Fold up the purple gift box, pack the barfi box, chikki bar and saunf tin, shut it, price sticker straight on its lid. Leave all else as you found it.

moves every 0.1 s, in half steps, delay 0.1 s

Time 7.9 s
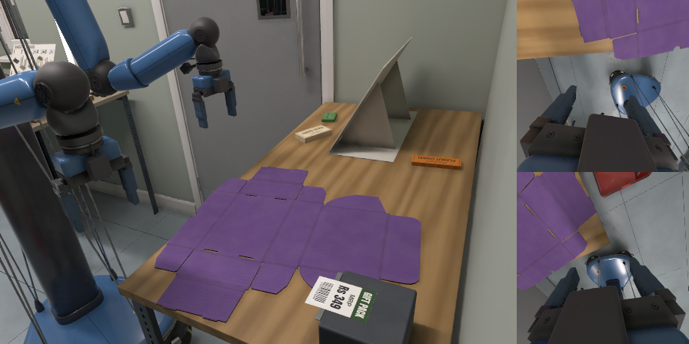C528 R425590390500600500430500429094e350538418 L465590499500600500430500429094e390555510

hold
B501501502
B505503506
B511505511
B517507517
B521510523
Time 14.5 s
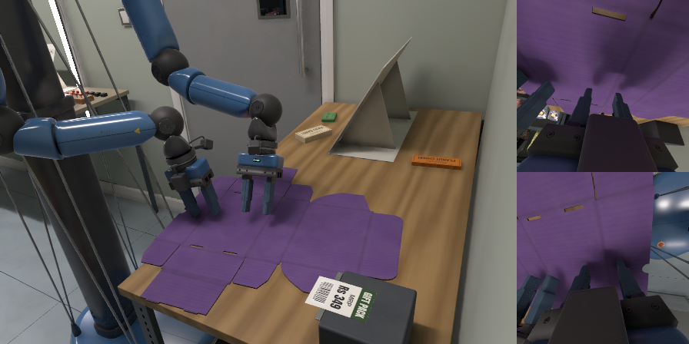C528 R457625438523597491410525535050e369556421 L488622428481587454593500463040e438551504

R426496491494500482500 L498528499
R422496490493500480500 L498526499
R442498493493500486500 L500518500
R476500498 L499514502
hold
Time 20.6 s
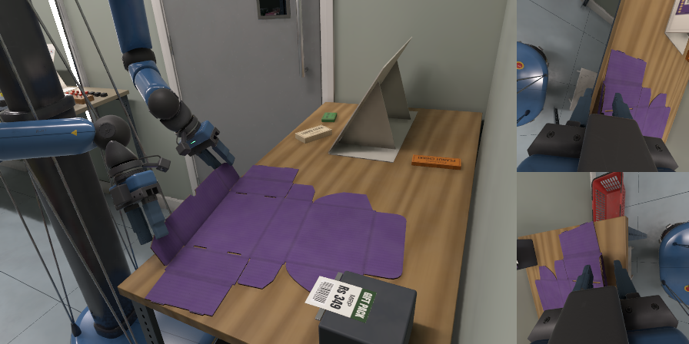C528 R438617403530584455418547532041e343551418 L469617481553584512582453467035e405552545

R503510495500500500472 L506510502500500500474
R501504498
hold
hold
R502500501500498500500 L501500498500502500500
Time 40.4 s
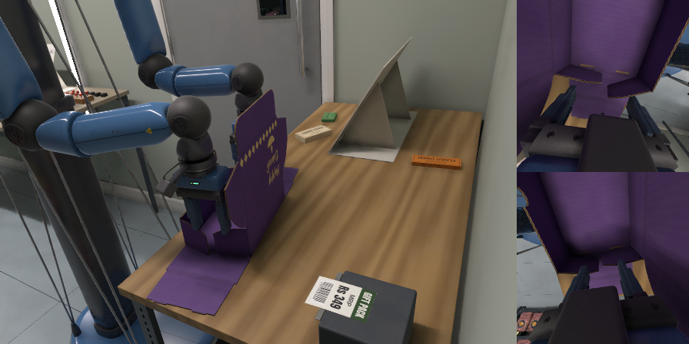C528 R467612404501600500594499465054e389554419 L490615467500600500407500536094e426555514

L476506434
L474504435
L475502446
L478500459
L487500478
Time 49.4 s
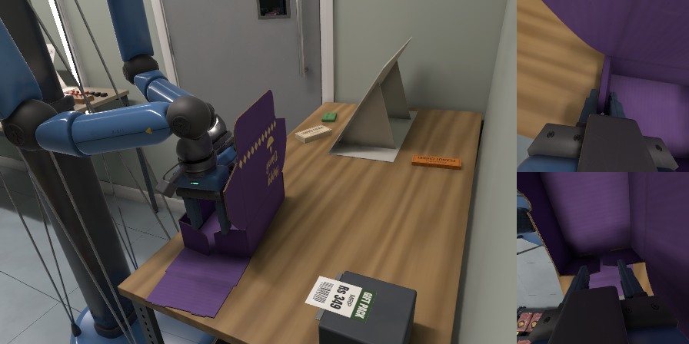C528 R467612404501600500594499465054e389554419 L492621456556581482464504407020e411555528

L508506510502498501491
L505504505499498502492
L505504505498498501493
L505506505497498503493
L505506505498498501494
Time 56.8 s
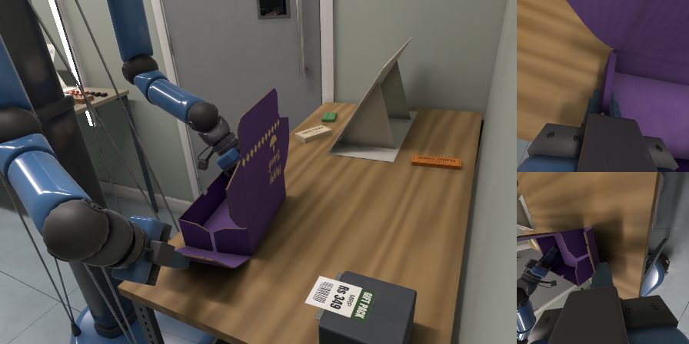C528 R458611381534575556473565429000e386554407 L492624457554581479464500407013e410555528

R513534543
R506540516502502499500
R501538498502502499540
R498514491501500498540
R499490496500500500540
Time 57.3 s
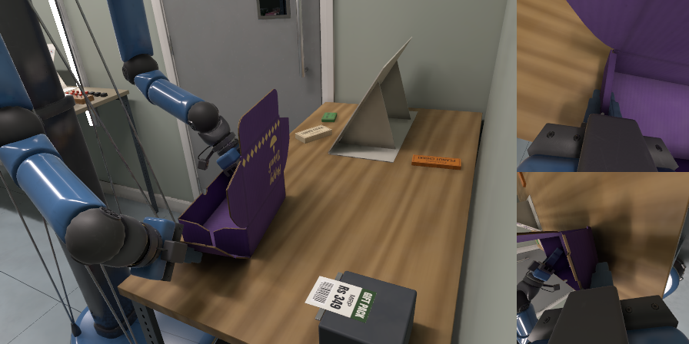C528 R460617388537571560474570433000e386554409 L492624457554582479464500407013e410555528

R501486498500500500540
R500494500500500500540
R500498500500500500540
R500500500500500500540
R500500500500500500534
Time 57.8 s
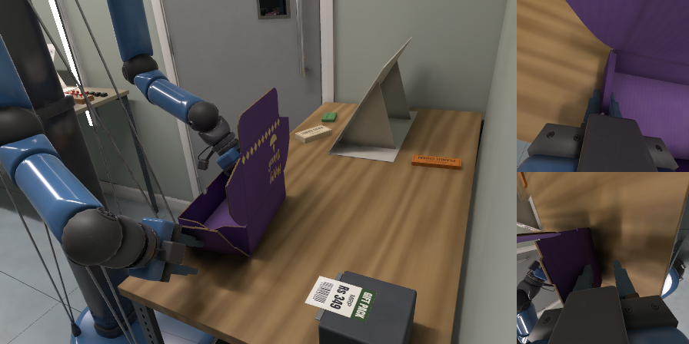C528 R460616388538571560475570433046e385554409 L492624457554581478464499407013e410555528

hold
R500498500
hold
hold
R507480520500502500500
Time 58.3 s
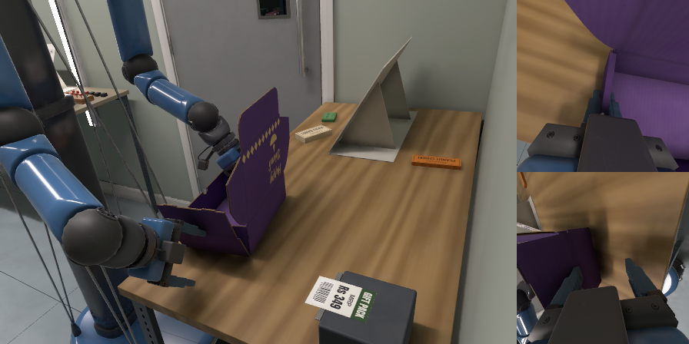C528 R460616388538571559475570433080e385554409 L492624457554581478464499407013e410555528

R514462541500504500500
R517468554
R521484560500500500490
R522494556496500501500
R520498549491500504481
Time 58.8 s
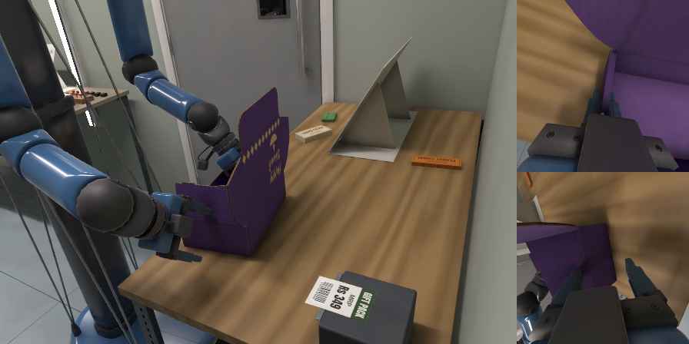C528 R464610398538572558473569433079e381555415 L492624457554581478464499407013e410555528

R517504544481502507500
R513508537473504507495
R510510523466506503500
R510514511461508500496
R512522503452510495500
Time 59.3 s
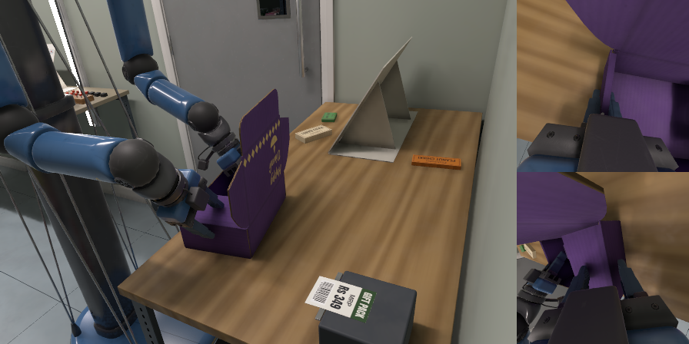C528 R468611409536584541468552421055e376556421 L492624457554582480464500407013e410555528

R512528495443512489492
R513530491448510484500
R513534491459506483500
R513536491465504484500
R513532491466504487500
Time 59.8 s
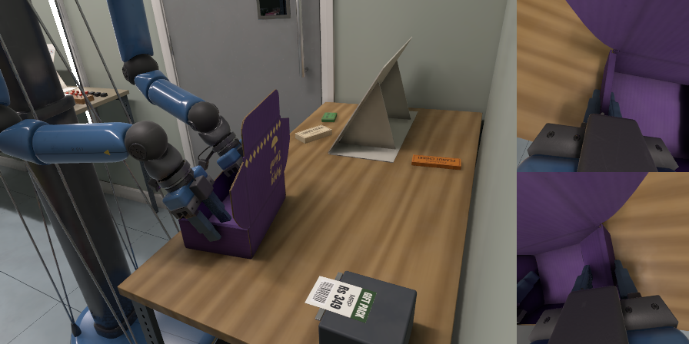C528 R471617408547588496463515408043e366556424 L492624457554582480465500406013e411555528

R507524489469502492500
R503518490472500497480
R499508489480500499500
R497500489489500501470
R495498488
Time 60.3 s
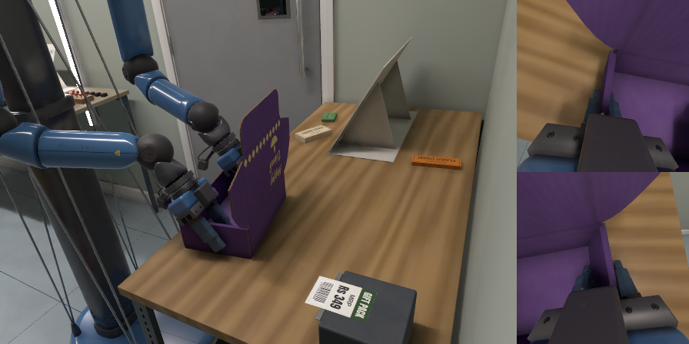C528 R473623405553581473463493407043e365555423 L492624457554582479464500407013e410555528

R495498488500500500490
R497500489499502502490
R500502492498502501491
R502502494500502500490
R499502496504502499473
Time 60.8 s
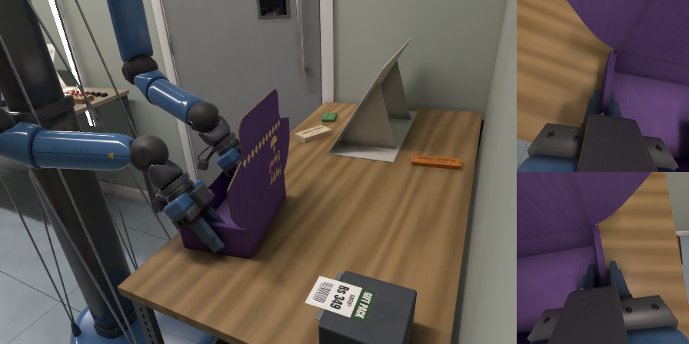C528 R472622403553581474464495407027e363555423 L492624457554581479464500407013e410555528

R499502496507502498500
R499502498507502498500
hold
hold
hold
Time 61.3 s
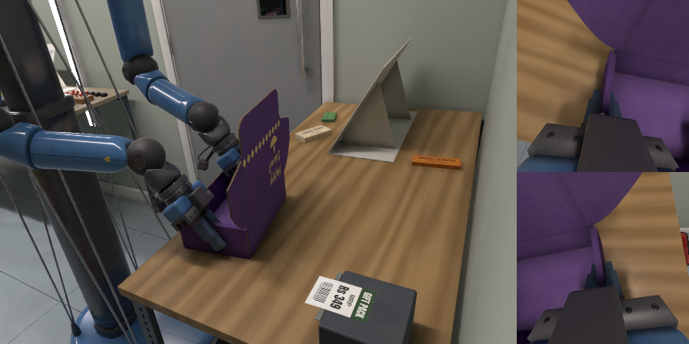C528 R472622403555581479463500407013e363555424 L492624457554581479464500407013e410555528

hold
R501516498
R501530498
R499536498
R497542497500502500508 L504500499497500495509
R497542497
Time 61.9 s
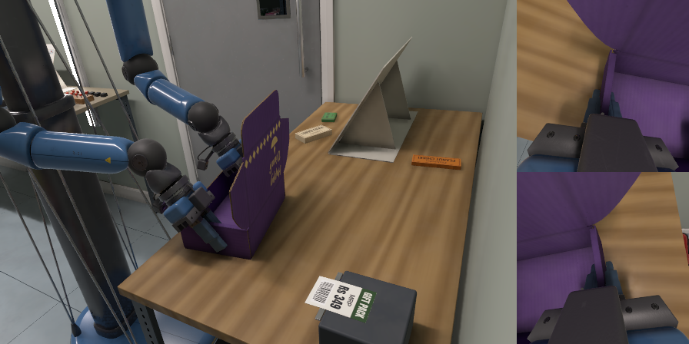C528 R472623403556580479464500407014e364555423 L492624457553582480465500406013e411555527

R496542499
R498542499
R498542499
R500538500 L506500500499502496500
hold
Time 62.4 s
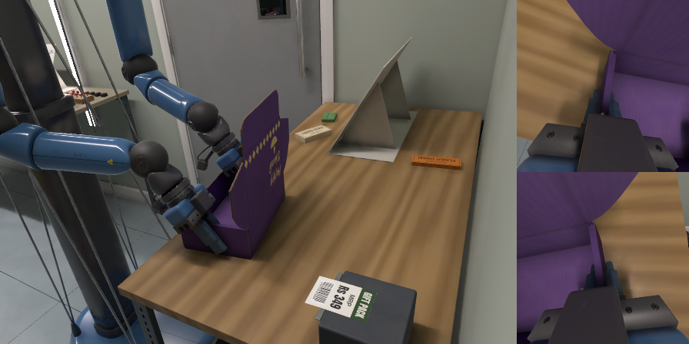C528 R472624403553582480464500407015e365555423 L492624457554582480465500406014e411555527

hold
L504502499
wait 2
R501514498497504495514 L504498499499500498514
R501496498 L502492499
R493478502 L495478503
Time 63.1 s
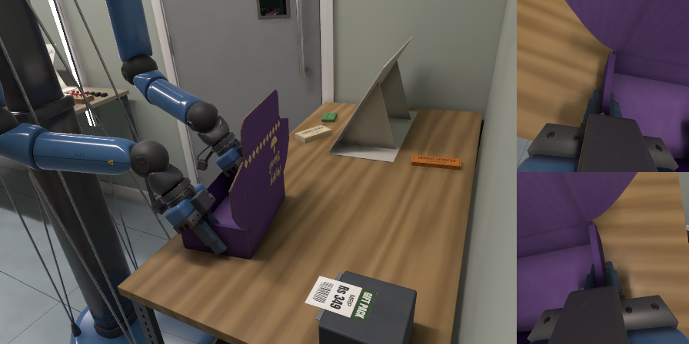C528 R472625404552583480464500407014e365556423 L492624457554581480465500406014e410556528

R481460507 L481464507
R468444512 L468448512
R463432513 L463432513
R470428511 L468430512
R480432505 L475434510500500500540
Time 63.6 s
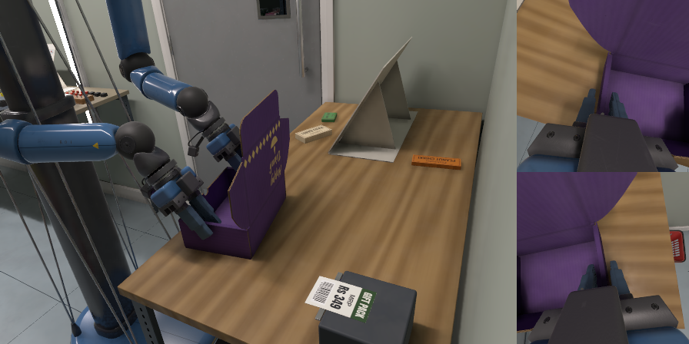C528 R466613406554581478463500407028e355554424 L486612460555581479465500406028e406554535

R496436484 L477448517500500500540
R512440464 L473464530500502500540
R519450453 L464478548500500500540
R518460457 L457488559500500500540
R509478473 L461496554500500500540
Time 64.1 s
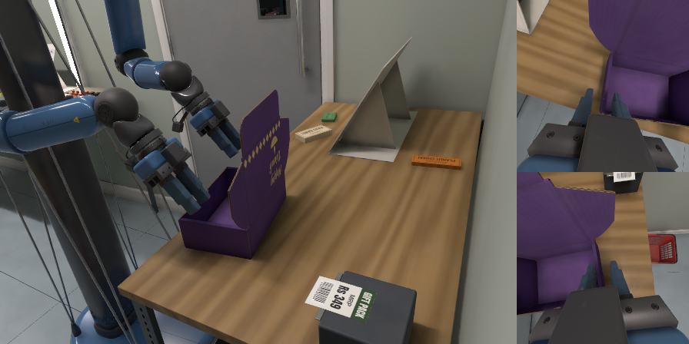C528 R465595400554581479463500407028e355554425 L478599467555581479464500407043e399551545

L473498540500500500526
L487500519
hold
hold
hold
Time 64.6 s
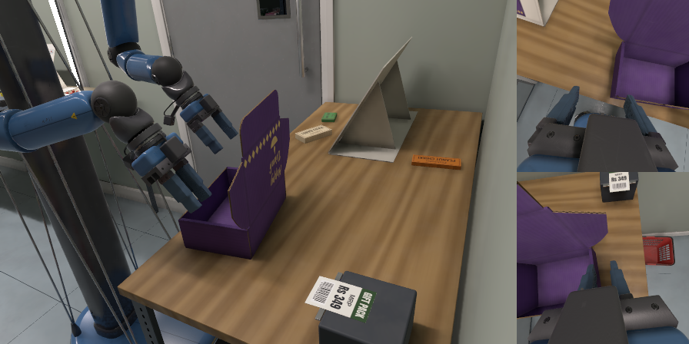C528 R466593397554581478463500407028e357554426 L472598476555581478464500407084e393547553

hold
hold
hold
hold
R500500500 L499500502
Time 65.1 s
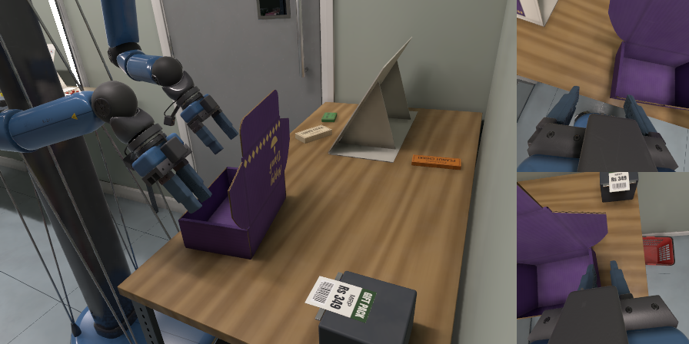C528 R466593397554581478463500407028e357554426 L472598476555581479464500407084e393547553

L498500501
hold
hold
hold
B500501497
B499504489
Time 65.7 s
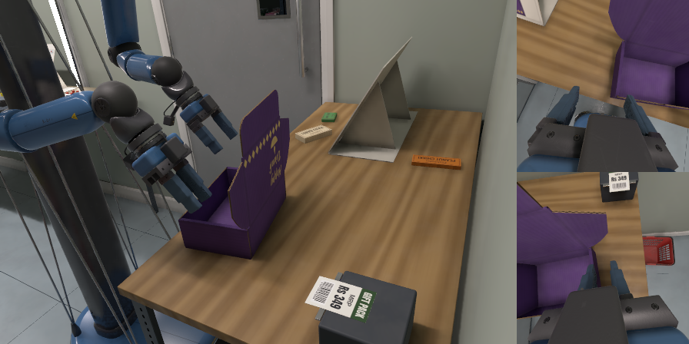C528 R466593397554581478463500407028e357554426 L472598476555581479464500407084e393547554

B499509478
B500514467
B500519456
B500523447
B501526439
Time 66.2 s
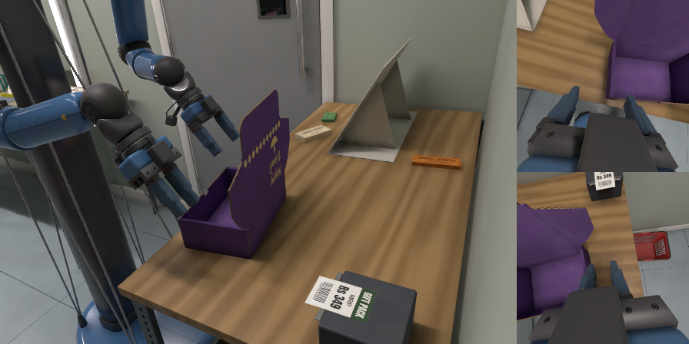C528 R459593393552581473453500411028e354554433 L473598472553581473455500411084e402547557

B501529433
B501530428
R500500500 B501531426
B501532425
B501532425
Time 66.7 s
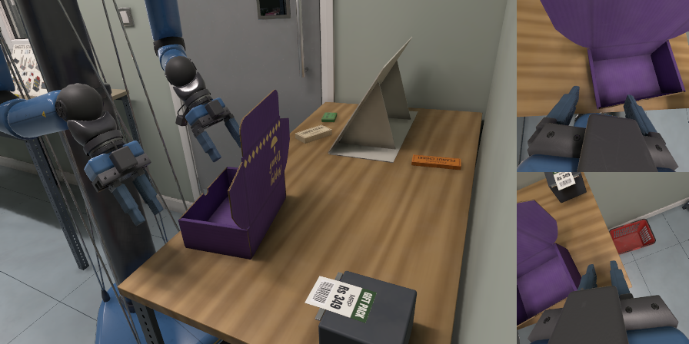C528 R442593389543581460432500427028e350554455 L475598461544581460433500426084e430547561

B501530428
B501528433
B501525439
B501522447
B500518456
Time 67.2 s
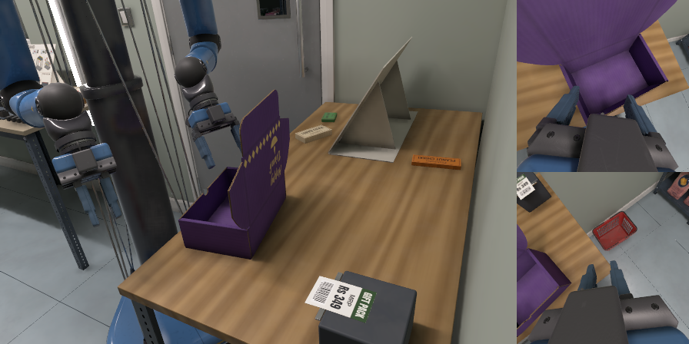C528 R423593389531581450415500448028e353554477 L475598449532581450416500446084e458547558

B499514466
B499509477
B500505488
hold
hold
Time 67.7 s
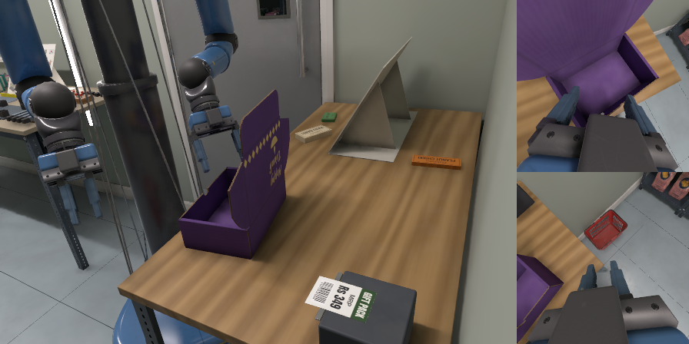C528 R415593390525581447409500458028e355554486 L473598445525581447410500457084e469547555

hold
hold
hold
L502500507502498501500
L517506529514488504500
